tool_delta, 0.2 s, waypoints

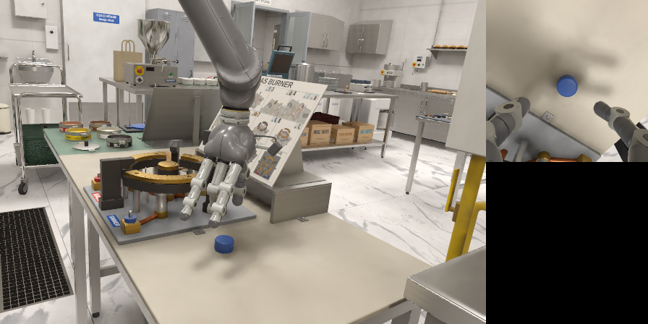R -11 303 749, -2 100 -3, -38 -4 -93, 87, tips 0 -63 176, 30 124 157, 0 48 178, -30 124 158. Base. Camera 405, 2 27 96, 100 -8 0

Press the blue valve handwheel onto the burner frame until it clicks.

R503502528500501500483t500510500m500492500r500501499 B500500500
